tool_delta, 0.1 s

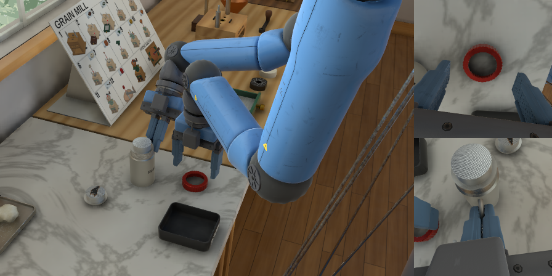R -81 721 950, -24 71 -67, -94 0 34, 6. L 23 727 894, 0 100 0, 91 0 -42, 82. Base. Camera 783, 4 59 81, 100 -7 0

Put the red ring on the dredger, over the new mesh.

R500500500500500500494 L501499507500500500491 B500500500
